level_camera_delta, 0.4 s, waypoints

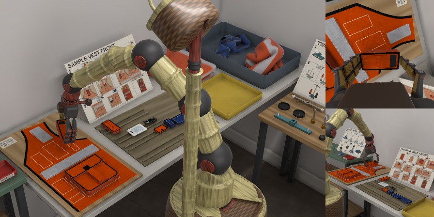R -410 1358 1736, -23 96 14, -37 -22 90, 114. Base. Camera 1450, 0 58 81, 100 -1 0

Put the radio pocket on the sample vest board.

R461520469490463473490 B500500500
